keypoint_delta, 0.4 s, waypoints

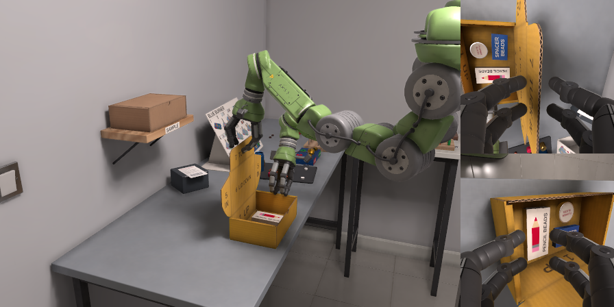R 157 566 1308, -22 84 -49, -34 -54 -77, 27, tips 19 -21 146, 18 22 147, -18 22 146, -18 -21 146. L 25 381 1243, -24 97 11, -89 -26 39, 24, tips 18 20 146, 18 -20 147, -18 -20 147, -18 20 147. Base. Camera 1525, -1 31 95, 100 2 0

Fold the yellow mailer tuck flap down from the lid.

R500506500506506507499494491t499489503i500499499m500500501r500490503 L520505490512504495488496505t500494500i500508500m500508500r500491500 B500500500
